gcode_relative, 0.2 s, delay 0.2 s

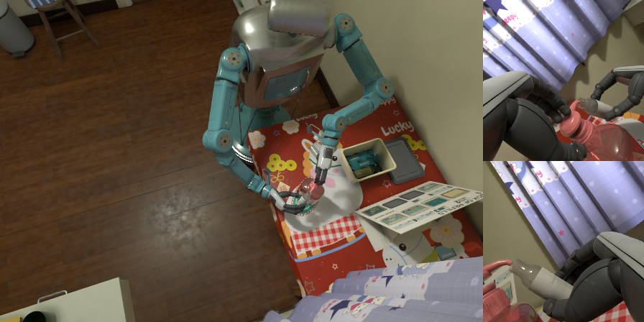R 645 -148 816, 37 93 -5, 88 -34 32, 25, tips 15 26 124, 21 65 126, 4 66 125. L 585 -64 896, 31 -19 -93, -79 49 -36, 41, tips 15 -19 124, 21 -75 125, 4 -75 124. Base. Camera 834 -537 2061, -34 17 -93, 39 92 3

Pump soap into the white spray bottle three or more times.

T1 G91 G1 X0.0 Y0.0 Z0.0 A0.0 B0.0 C0.0 S10.0
T2 G91 G1 X0.0 Y0.0 Z-0.6 A0.0 B0.0 C0.0 S40.7
